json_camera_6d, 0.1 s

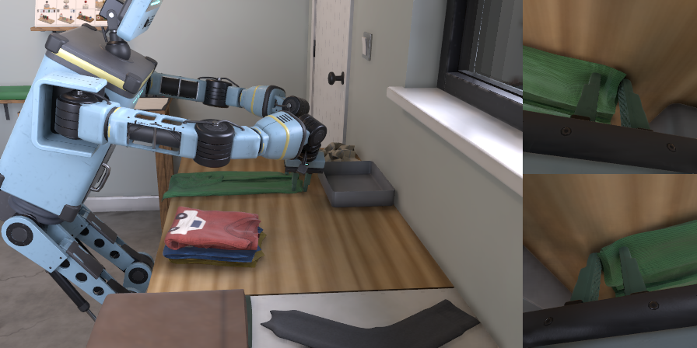R 116 38 1529, -9 76 64, -100 -5 -8, 24. L 101 -9 1653, -5 100 2, 100 5 8, 23. Base. Camera 602, 0 -93 -36
{"right": {"position": [0.116, 0.038, 1.529], "rotation": [0.033, 0.645, -0.763, -0.995, -0.047, -0.082], "gripper": 0.024}, "left": {"position": [0.101, -0.009, 1.653], "rotation": [-0.077, -0.028, 0.997, 0.996, 0.052, 0.079], "gripper": 0.023}, "base": [0.000, 0.000, 0.000]}

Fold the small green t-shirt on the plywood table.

{"right": {"position": [0.113, 0.042, 1.531], "rotation": [0.034, 0.644, -0.764, -0.995, -0.046, -0.083], "gripper": 0.020}, "left": {"position": [0.099, -0.006, 1.655], "rotation": [-0.080, -0.029, 0.996, 0.995, 0.059, 0.082], "gripper": 0.019}, "base": [0.000, 0.000, 0.001]}
